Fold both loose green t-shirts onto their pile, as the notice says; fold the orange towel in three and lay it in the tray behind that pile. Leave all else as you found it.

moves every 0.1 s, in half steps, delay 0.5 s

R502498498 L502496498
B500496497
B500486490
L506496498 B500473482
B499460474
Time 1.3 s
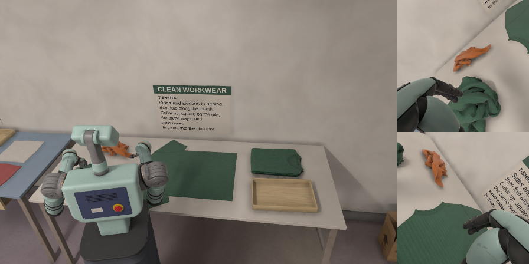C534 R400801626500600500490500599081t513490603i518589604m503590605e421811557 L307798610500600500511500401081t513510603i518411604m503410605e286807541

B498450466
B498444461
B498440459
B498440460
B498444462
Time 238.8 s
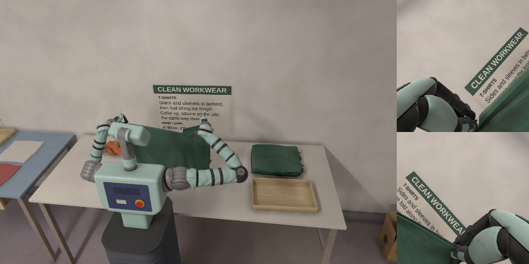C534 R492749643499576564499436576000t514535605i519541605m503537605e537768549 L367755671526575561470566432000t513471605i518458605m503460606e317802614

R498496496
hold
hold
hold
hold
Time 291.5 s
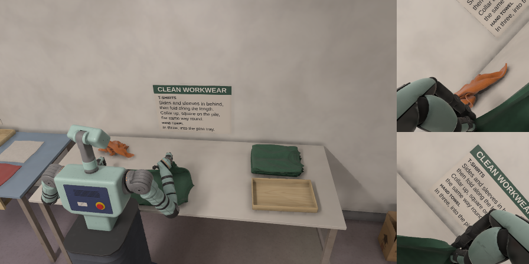C534 R432825657506587549511450586000t512531605i518541605m503541605e442829550 L311842674506588546489547412000t511469605i518462604m503461605e258822577

L504496528 B485500500
L505496526 B486500500
L505498524 B486500500
L505496522 B487500500
L503496518 B489500501
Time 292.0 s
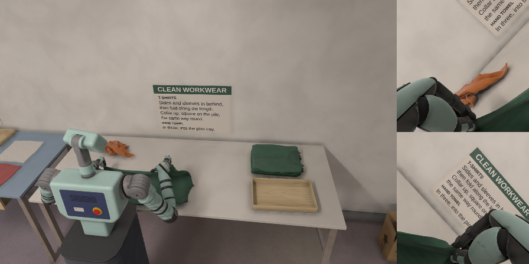C534 R430825647506587550510450586000t512531605i518541605m503541605e441829540 L311842674506588547490547412000t511469605i518462604m503461605e260820576

L503496518 B491500501
L503498516 B492500500
L501496512 B493500500
L500496506 B495500500
L500496502
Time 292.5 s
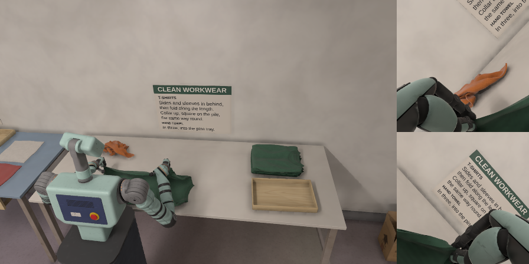C534 R429825641506587550510450586000t512531605i518541605m503541605e440829534 L311842674506588547490547412000t511469605i518462604m503461605e261819574

hold
hold
hold
hold
hold
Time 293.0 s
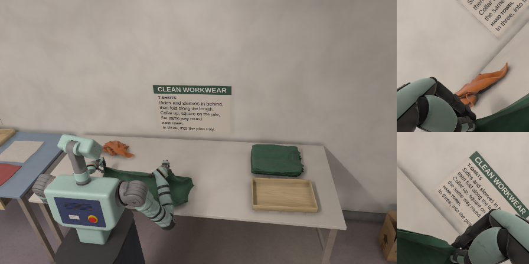C534 R428825637506587550510450586000t512531605i518541605m503541605e439829530 L311842674506588547490547412000t511469605i518462604m503461605e262818573

hold
hold
R497504482504504500500 L499500488504500500500
R494512466508508498500 L497502476510502499500
R492512460510510499500 L496502472512502499500
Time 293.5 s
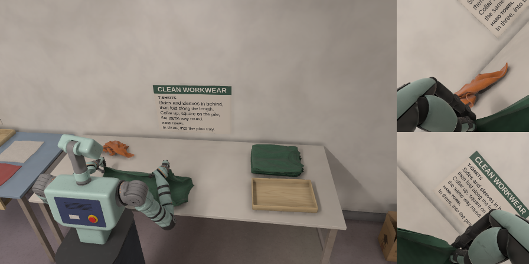C534 R428825637506587550510450586000t512531605i518541605m503541605e439829530 L311842674506588547490547412000t511469605i518462604m503461605e262818573

R492512460510510499500 L496504472510502499500
R494514460510508499500 L496506472510502499500
R494518462508508498500 L495504474512502499500
R494520462508508498500 L495506476512502499500
R494522460508508496500 L495508476510502499500
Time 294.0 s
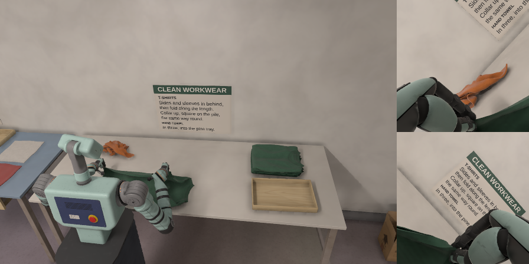C534 R428827633509585552513447584000t512531605i518541605m503541605e436831525 L311842671507586550489551415000t511469605i518462604m503461605e262819570

R492524460510508497500e475500447 L495510474510502499500
R492526462510508499500e485496449 L497510474510500499500
R494526462508508498500e485494453 L497510476512500499500
R494526462508508496500e482494455 L497510476512502497500
R494526466508508496500e480494459 L497510478510502497500
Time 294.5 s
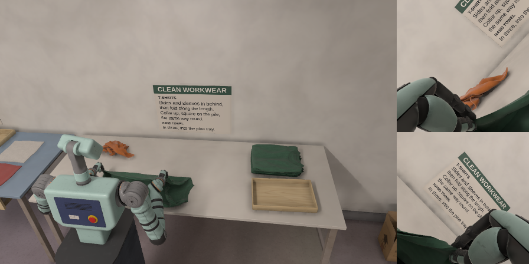C534 R426832622514580559519440577000t512531604i518541605m503541605e427834510 L310844665508580559488559420000t511469605i518462604m503461605e261824561

R494528470506508498500e480494467 L497508482510500499500
R496528472506508498500e480494469 L497510484510500499500
R496528472506508498500e480494471 L497510484510500499500
R496528470506508498500e483492473 L499508484510500499500
R496526472504506498500e487492477 L499508484508500498500
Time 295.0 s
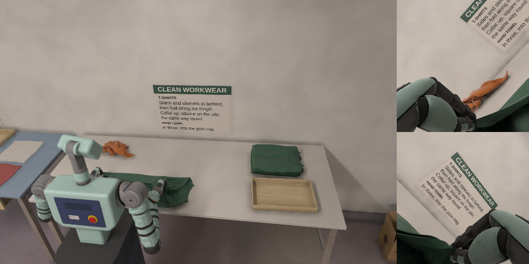C534 R424841611522574564523432570000t512531604i518541605m503541605e421833494 L309848658511573567489568427000t511469605i518462604m503461605e264829548

R497514484502504498500e495496488 L499506488
R500504494
hold
hold
hold
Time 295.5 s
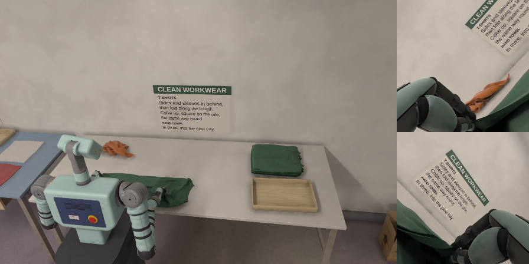C534 R423848604527570566527429565000t512531604i518541605m503541605e417831488 L308851655512568573489574433000t511469605i518462604m503461605e270832541

hold
R500504506 L502502504498500502500
R501510512e513504515 L503506510494500502500
R502506508 L502504508
R502500502
hold
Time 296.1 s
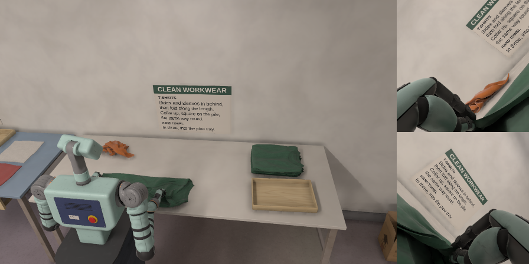C534 R423850603528570566527428564000t512531604i518541605m503541605e416831486 L308852654512567573490574434000t511469605i518462604m503461605e273833538

hold
hold
hold
Rt506537478i496476485m502488492 Lt507462478i496521486m501510493
Rt503518492i499493496m501502498 Lt504481491i499504497m500497498
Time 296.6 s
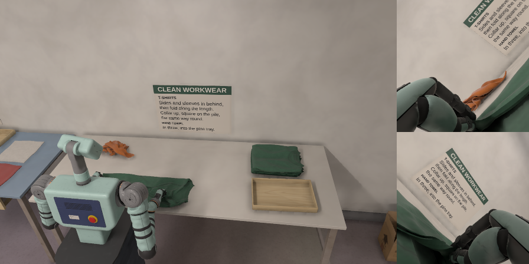C534 R423851605528570566527428564000t512531604i518541605m503541605e418831488 L308853655512569571489572432000t511469605i518462604m503461605e272833541

Rt501493499i500514500m501512499 Lt502506499i500483501m500482500
Rt501483500i500521500m500522500 Lt502517500i500476501m500479501
Rt501479500i498523499m500521500 Lt502521500i499476500m501481500
Rt500485501i499515500m500514501 Lt501515501i499485500m500488500
Rt500495500i499505500m500504500 Lt500506500i500495500m500495500
Ri500499500 Lt500501500
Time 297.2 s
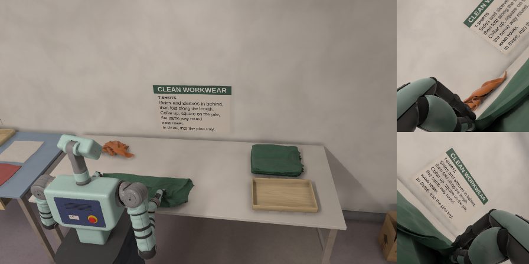C534 R423851605528570566527428564000t512532604i519542605m503542605e418831488 L308853655512569571489572432000t511468605i518461604m503459605e272833541

Ri500498500 Lt500499500i500501500
Li500501500
hold
hold
R496490492 L498490492498500500500
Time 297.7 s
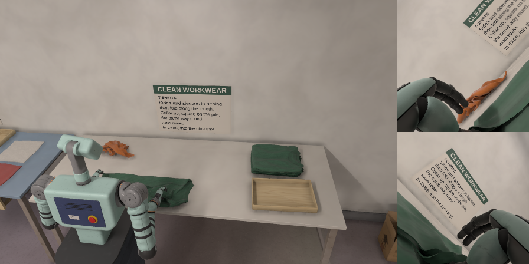C534 R423851605528570566527428564038t513514604i518565605m503564605e418831488 L308853655512569571489572432038t513486604i518435605m504436605e272833541

R493484484496500502500e513494489 L495484484494500502500e460488502
R491482479494500504500 L495484480494500502500e458486502
R493482480494500504500 L495484480494500502500
R493484482496500502500 L495484480494500500500
R497482482494500502500 L495482480494502500500
R511474485490498503500 L491478479490510503500
R523466489488496505500 L483474479484518507500
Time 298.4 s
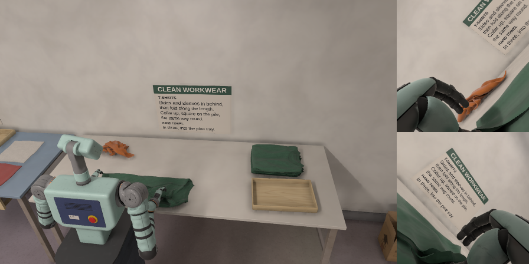C534 R422849602527572564528430566037t513515604i518564605m503564605e419830486 L307851652511571569489570429037t513485604i518436605m504436605e266831541

R529464492486496505500 L479472481482522507500
R529464492486496505500 L479472481482524507500
R529464490486496507500 L481472479480524505500
R531464490486496507500 L481472479480522505500
R531464490486496505500 L479472479482522507500
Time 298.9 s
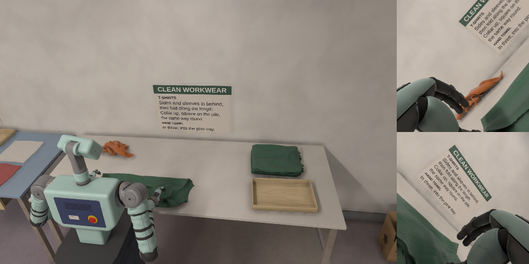C534 R423844598525577559529436571037t513515604i518564605m503564605e421829483 L305847647513577563484564425037t513485604i518436605m504436605e256827541

R531464492486494505500e555484515 L481472479482524507500
R532472494486490503500e565476516 L483478479481524509500
R536482496486488503500e569468512 L483486477483522513500
R540486498486486503500 L483490477485522513500
R540484498486484501500 L485490475485524513500
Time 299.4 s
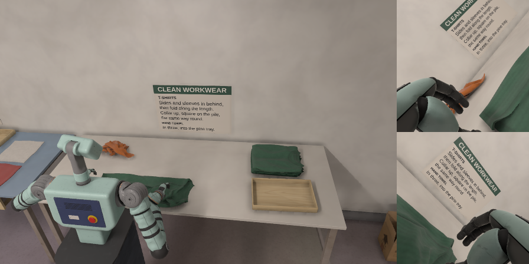C534 R430835596518585549529448580036t513515604i518564605m503564605e434826485 L300841641519587545464549421037t513485604i518436605m503436605e233805551

R540486496488486501500 L485490475485524513500
R540486496488486503500 L483490475485524513500
R538484498486484503500 L483492475485522513500
R538484498486486503500 L485492477485522513500
R538486498486486503500 L485490477485522513500
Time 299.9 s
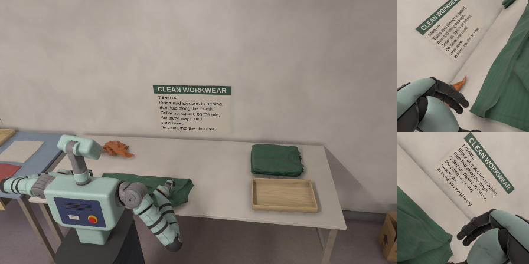C534 R441830594510592537520462590036t513515604i518564605m503564605e456816489 L296838633516595525441530425037t513485604i518436605m503436605e223774562

R538486498486484501500 L483490477487522513500
R538484496488484501500e526454505 L485492475487522513500e511458515
R536486496488486501500e532432508 L487492475487522513500
R522490497e528438510 L495492486492514508500
L498496496496506502500
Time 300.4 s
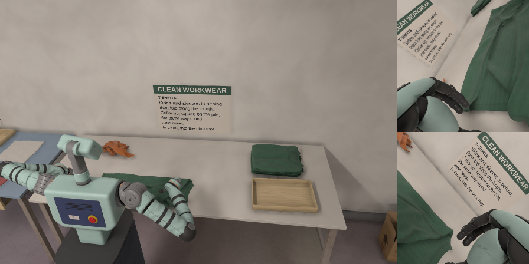C534 R451827594503597525507474596036t513515604i518564605m503564605e472797490 L291837627508599510423512437037t513485604i518436605m503436605e225754569

L500498498
hold
hold
hold
hold
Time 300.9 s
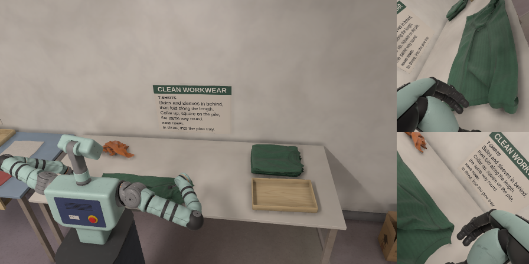C534 R458824593500598518498482598036t513515604i518564605m503564605e479784492 L288836622500600501414500448037t513485604i518436605m503436605e226748570

R500498498
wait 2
B501498496
B504493486
R502500498500500502500 B509485472
B513478458
B517472446
B519466437
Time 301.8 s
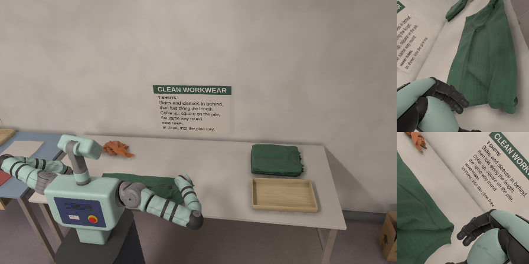C534 R458825593500598518499482598036t513515604i518564605m503564605e479784491 L288836622500600500414500449037t513485604i518436605m503436605e227748571

B520463431
B521462429
B521463431
B519466435
B516470443
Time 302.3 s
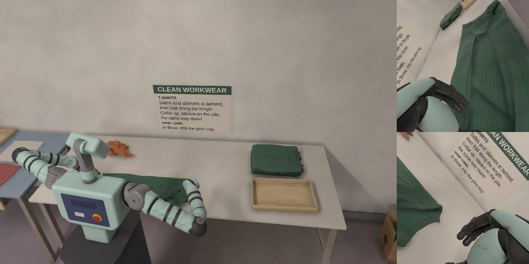C534 R481825581502598517513482598036t513515604i518564605m503564605e487784474 L317836634500600500407500462037t513485604i518436605m503436605e252748596

B514476454
B510483467
B505491482
hold
hold
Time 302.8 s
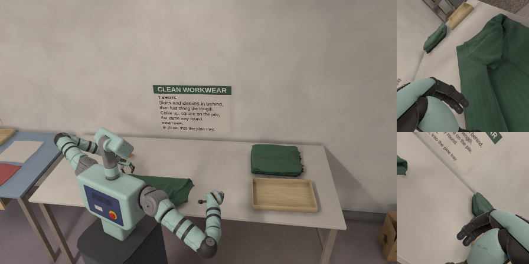C534 R516825551506598516538483591036t513515604i518564605m503564605e493784447 L371836645500600500401500487037t513485604i518436605m503436605e296748624

hold
hold
hold
hold
hold
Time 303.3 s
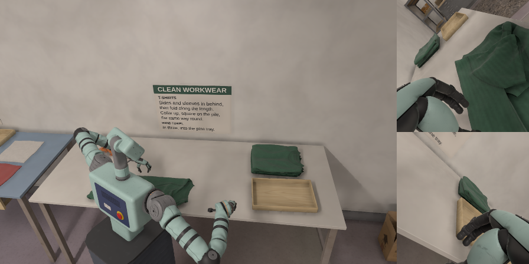C534 R524825539508598516545482587036t513515604i518564605m503564605e494784440 L388836645500600500400500495037t513485604i518436605m503436605e308748629

hold
hold
hold
R471500518498486500500t500494500i500506500m500506500 L528498498500498500500t500504500i500496500m500497500
R444504537496472500500t500493500i500507500m500507500 L558498495500496500500
